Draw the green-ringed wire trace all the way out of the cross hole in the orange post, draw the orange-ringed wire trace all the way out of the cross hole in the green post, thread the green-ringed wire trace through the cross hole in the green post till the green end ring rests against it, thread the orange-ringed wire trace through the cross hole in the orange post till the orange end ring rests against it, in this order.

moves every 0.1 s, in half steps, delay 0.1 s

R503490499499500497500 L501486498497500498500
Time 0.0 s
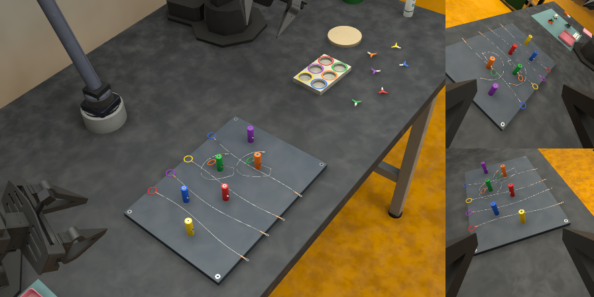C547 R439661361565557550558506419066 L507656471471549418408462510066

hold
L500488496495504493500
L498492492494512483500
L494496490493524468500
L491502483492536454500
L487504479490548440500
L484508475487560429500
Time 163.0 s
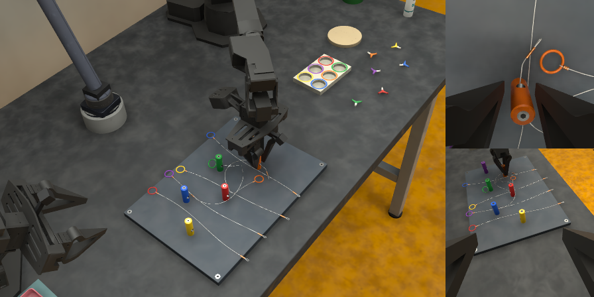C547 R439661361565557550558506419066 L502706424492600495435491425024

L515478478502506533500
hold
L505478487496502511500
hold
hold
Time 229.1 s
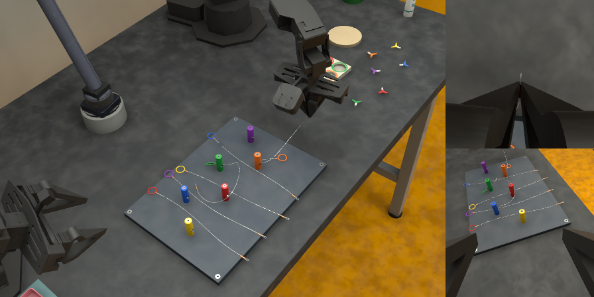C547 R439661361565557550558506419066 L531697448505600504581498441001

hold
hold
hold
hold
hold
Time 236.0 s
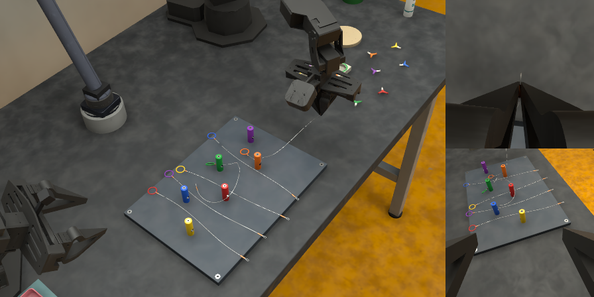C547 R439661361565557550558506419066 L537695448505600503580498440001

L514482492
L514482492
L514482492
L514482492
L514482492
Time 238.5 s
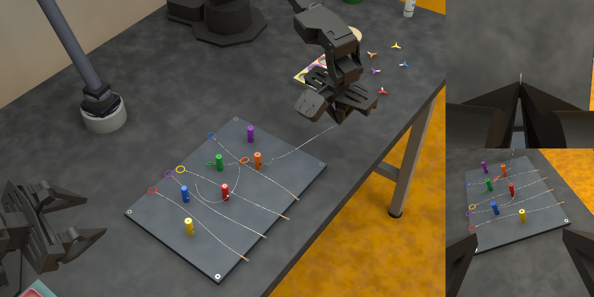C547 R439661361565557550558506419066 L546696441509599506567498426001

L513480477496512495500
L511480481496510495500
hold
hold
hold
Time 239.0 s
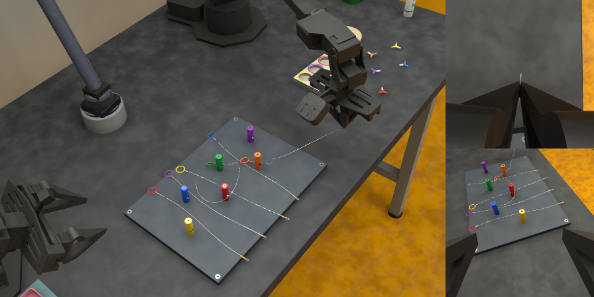C547 R439661361565557550558506419066 L548697439511599507563498422001

L503476490
hold
hold
hold
hold
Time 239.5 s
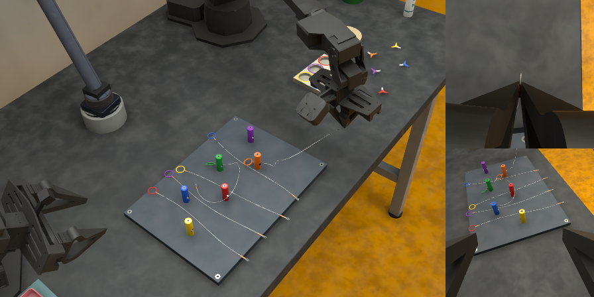C547 R439661361565557550558506419066 L548696439511599507563498422001

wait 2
L494472490492496498500
L486466492491490500500
L474468492488480500500
L463472493487472502500
L453472490486464504500
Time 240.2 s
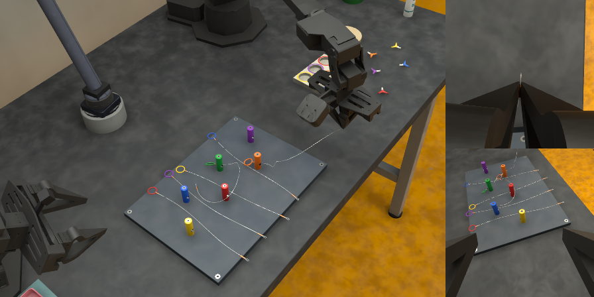C547 R439661361565557550558506419066 L547697439510599507567499426001

L448474487486458504500
L446476486486456504500
L448476487485454503500
L448474487485454503500
L449472485485454503500
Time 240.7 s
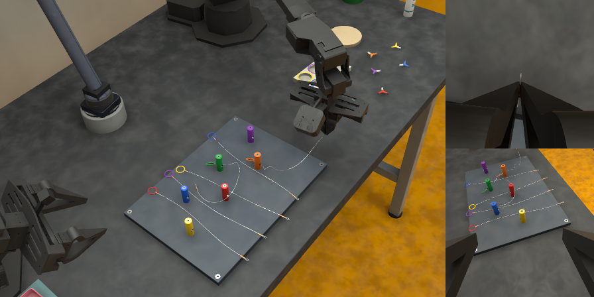C547 R439661361565557550558506419066 L538701438505600506586499448001

L451474486486454501500
L452476484486456501500
L453476485488456500500
L453476485488456500500
L456476484488456500500
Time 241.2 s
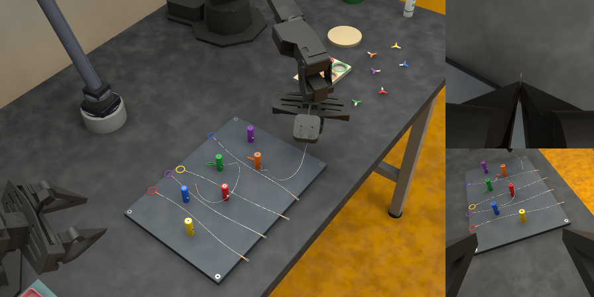C547 R439661361565557550558506419066 L529704437501600503598499479001

L460474485488460500500
L467470486488470500500
L476466489489480499500
L485462489489488499500
L492460489490494497521
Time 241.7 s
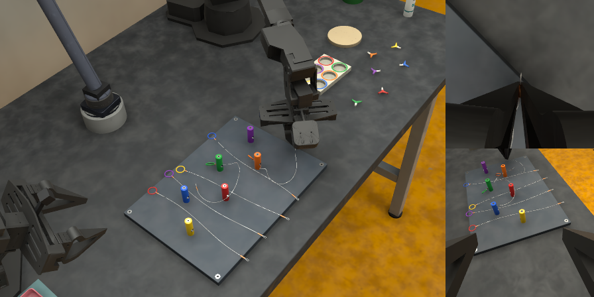C547 R439661361565557550558506419066 L522706436500600502600500505001

hold
hold
hold
hold
hold
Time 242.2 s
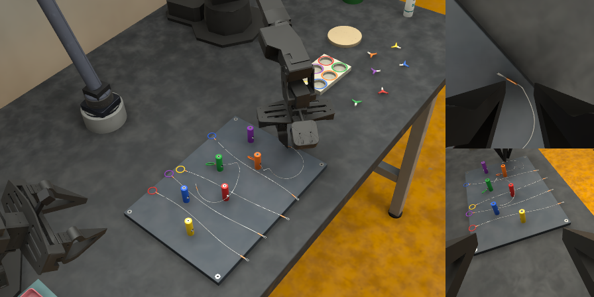C547 R439661361565557550558506419066 L521706435500600502600500507022

hold
hold
hold
hold
hold
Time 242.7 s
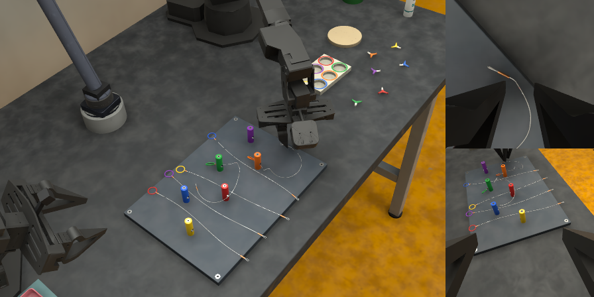C547 R439661361565557550558506419066 L521706435500600502600500507022

hold
hold
hold
hold
L499450486489506499503
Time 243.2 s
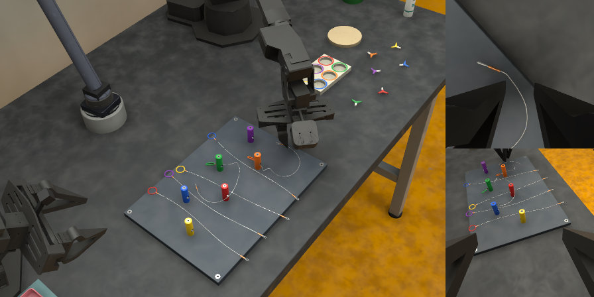C547 R439661361565557550558506419066 L521706435500600502600500507022

L499438481488512498507
L497422480487522495500
L497408477487530495507
L490396481488538493500
L486392485488544493503
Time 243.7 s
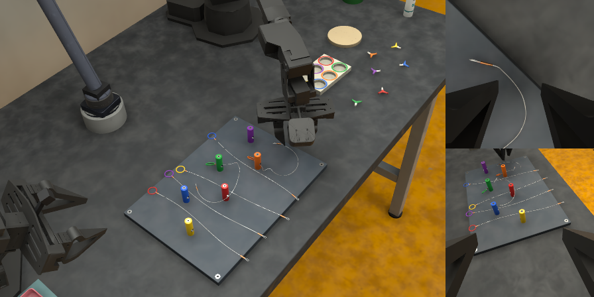C547 R439661361565557550558506419066 L521703435500600501600500498036

L482396487490548494500
L478406485492550493500
L474432485498548495500
L468458487503548495500
L464474487504548493500
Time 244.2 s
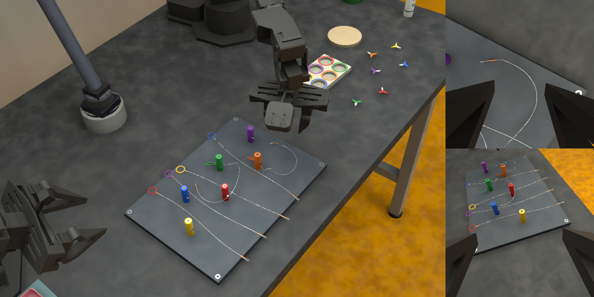C547 R439661361565557550558506419066 L518693435503600502594498467039

L464486487507550492500
L465484485505550491500
L465480485505550491500
L465478485503548490500
L464478487503548490500
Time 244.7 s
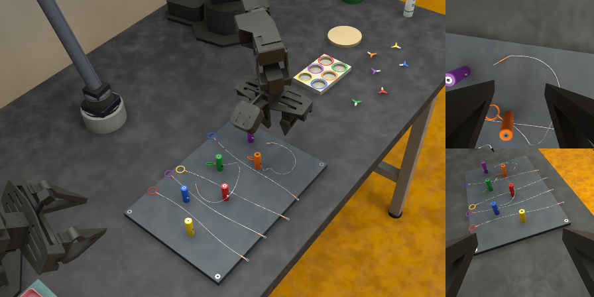C547 R439661361565557550558506419066 L511693434508599507578498437039

L463480488503548490500
L464480491504550489500
L465470492500550488500
L465460492498548487500
L465458492496548486500
